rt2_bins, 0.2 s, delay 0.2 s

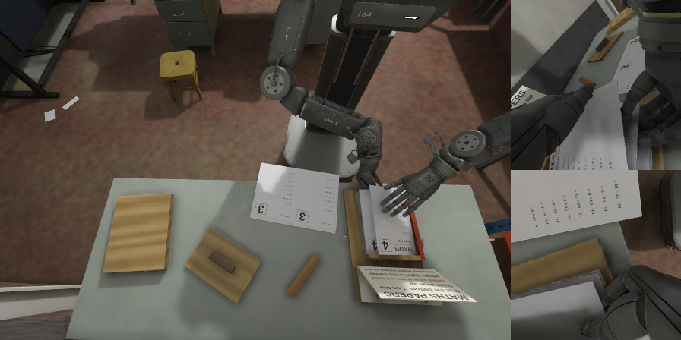R 507 72 767, 79 54 -28, -22 -18 -96, 1, tips 13 31 105, 18 44 106, 4 44 104, -11 42 102, -23 42 92. L 506 125 806, 9 -10 -99, -72 68 -13, 26, tips 47 -87 63, 22 -121 81, 3 -129 85, -15 -122 82, -33 -103 71. Base. Camera 795 -216 1484, -40 -11 -91, -18 98 -4

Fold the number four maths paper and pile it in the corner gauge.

0 116 138 128 124 134 127 200 128 127 129 128 130 128 128 131 129 128 131 128 128 134 128 129 128 127 129 129 128 172 128 128 128 128 128 128 128 128 128 128 128 128 128 128 128 128 128 128
